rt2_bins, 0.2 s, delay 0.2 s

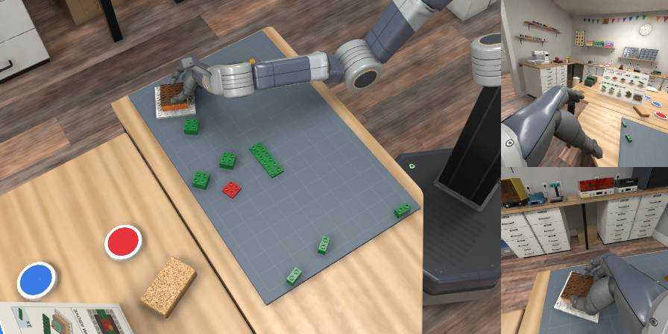R 509 -636 48, 47 -46 -75, -70 -71 -1, 29, tips 21 17 124, 20 77 125, 6 45 63, -10 43 57, -22 42 52. L 423 110 286, 51 -57 -64, -85 -42 -30, 96, tips 15 12 123, 21 -106 124, 4 -106 125, -13 -107 122, -28 -104 102. Base. Camera 1055 90 1125, -39 -35 -85, -63 78 -4

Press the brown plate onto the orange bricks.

0 127 129 125 128 128 128 219 128 128 128 128 128 128 128 128 128 128 128 128 128 128 128 126 131 127 127 127 128 0 128 128 128 128 128 128 128 128 128 128 128 128 128 128 128 128 128 128
